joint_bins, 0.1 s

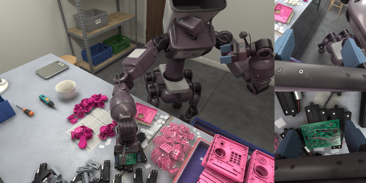R joints 93 66 -31 53 -116 83 6, 904 -503 50, 22 -3 -97, -6 -100 2, 88. L joints 95 38 -5 118 -60 89 -14, 567 41 358, -45 -82 -37, -89 45 9, 94. Torso joints 55. Camera 1319 -506 806, -75 9 -65, 13 99 -1

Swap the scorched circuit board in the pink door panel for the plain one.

128 128 128 128 128 128 128 239 128 128 128 128 128 128 128 255 128
